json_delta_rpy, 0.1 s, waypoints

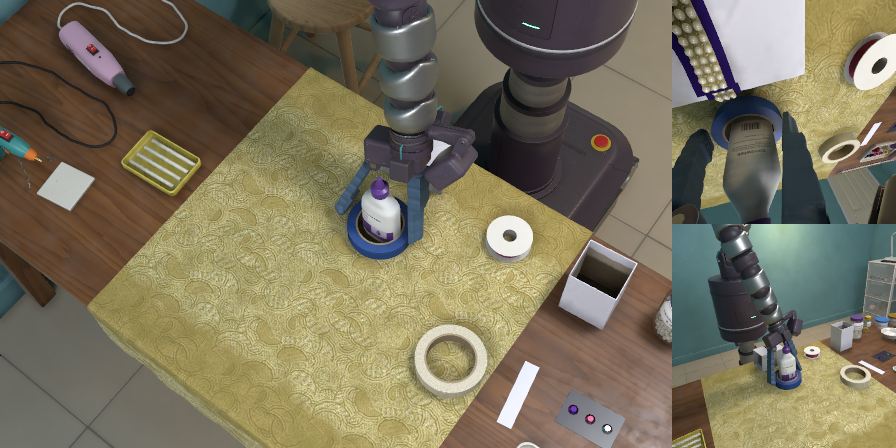R 548 64 30, 31 24 -92, -23 96 17, 116. Camera 1160 486 1448, -34 -33 -88, -61 79 -6

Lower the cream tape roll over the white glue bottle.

{"arm": {"position": {"x": 17.7, "y": 6.3, "z": 52.1}, "rotation": {"roll": 0.1, "pitch": 0.1, "yaw": 0.1}}}
